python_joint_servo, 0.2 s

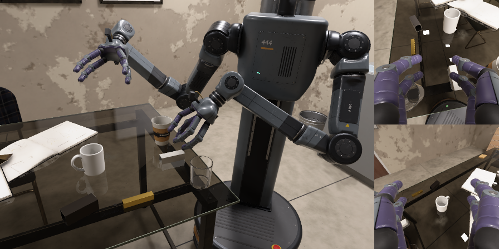R joints -17 20 80 119 -92 94 -133, 379 -579 1089, 89 18 -42, 19 -98 -3, 151, tips 22 -87 176, 22 87 176, -22 87 176, -22 -87 176. L joints 32 9 -85 124 4 -80 129, 383 -288 899, 43 -58 -69, -83 -56 -5, 67, tips 22 43 176, 22 -43 176, -22 -43 176, -22 43 176. Torso joints 591. Camera 1164 -15 1381, -85 -26 -46, -31 95 4
right.servo_j([-0.291, 0.344, 1.394, 2.084, -1.611, 1.648, -2.318])
right.gripper.move(0.151)
right.move_thumb(0.022, -0.087, 0.176)
right.move_index(0.022, 0.087, 0.176)
right.move_middle(-0.022, 0.087, 0.176)
right.move_ring(-0.022, -0.087, 0.176)
left.servo_j([0.562, 0.158, -1.477, 2.166, 0.072, -1.392, 2.250])
left.gripper.move(0.067)
left.move_thumb(0.022, 0.043, 0.176)
left.move_index(0.022, -0.043, 0.176)
left.move_middle(-0.022, -0.043, 0.176)
left.move_ring(-0.022, 0.043, 0.176)
torso.move(0.591)

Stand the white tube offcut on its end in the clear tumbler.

right.servo_j([-0.290, 0.344, 1.394, 2.084, -1.610, 1.649, -2.318])
left.servo_j([0.522, 0.042, -1.540, 2.048, -0.018, -1.430, 2.361])
